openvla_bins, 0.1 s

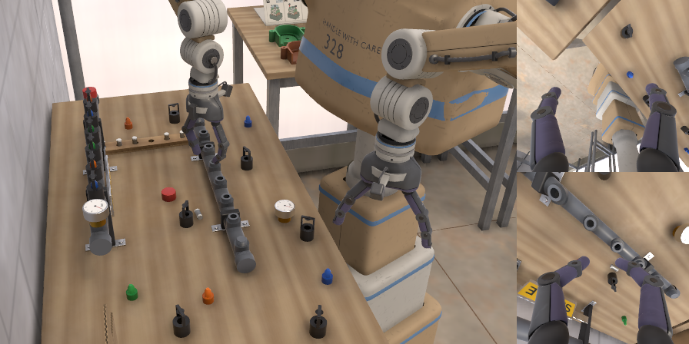R -113 -40 1359, -1 82 57, 79 35 -51, 39, tips 0 -29 146, 0 27 146. L 204 94 1029, -1 83 56, -92 -22 32, 126, tips 0 75 146, 0 -74 147. Base. Camera 840, 1 -83 -56

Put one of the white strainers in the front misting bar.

125 140 118 127 150 141 83 128 128 128 128 127 128 128 128 128 128 128 128 255 128 128 128 128 128 128 128 128 128
